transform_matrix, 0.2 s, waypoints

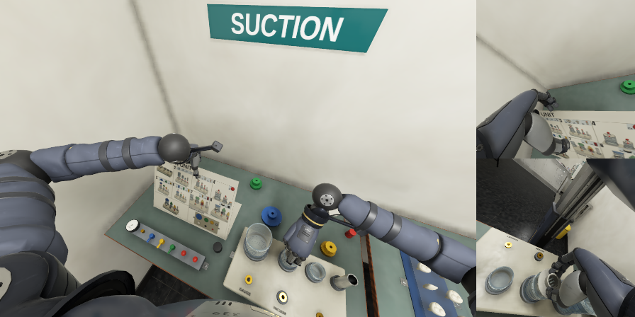R 290 -144 961, 0 1 -100, -89 46 1, 22, tips 15 26 124, 25 63 126, 6 63 125, -10 43 56, -22 42 51. L 480 241 1082, 0 0 -100, -94 -34 0, 64, tips 15 -7 125, 24 -86 125, 6 -86 125, -10 -41 66, -21 -39 60. Base. Camera 129 15 1541, 67 13 -73, 19 -98 0
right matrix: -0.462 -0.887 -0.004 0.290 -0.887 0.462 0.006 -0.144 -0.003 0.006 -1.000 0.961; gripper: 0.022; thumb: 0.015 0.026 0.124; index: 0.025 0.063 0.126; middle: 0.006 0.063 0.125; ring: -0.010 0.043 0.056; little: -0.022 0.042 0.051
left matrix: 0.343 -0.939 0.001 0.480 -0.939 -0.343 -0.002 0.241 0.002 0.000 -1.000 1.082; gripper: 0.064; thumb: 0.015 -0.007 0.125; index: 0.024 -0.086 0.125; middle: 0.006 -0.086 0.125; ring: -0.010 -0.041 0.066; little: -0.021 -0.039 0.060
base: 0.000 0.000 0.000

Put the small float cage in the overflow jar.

right matrix: -0.462 -0.887 -0.003 0.291 -0.887 0.462 0.006 -0.144 -0.004 0.006 -1.000 0.958; gripper: 0.007; thumb: 0.016 0.045 0.119; index: 0.023 0.053 0.123; middle: 0.005 0.055 0.122; ring: -0.010 0.044 0.055; little: -0.021 0.041 0.051
left thumb: 0.015 -0.007 0.124; middle: 0.006 -0.087 0.125; little: -0.021 -0.039 0.059
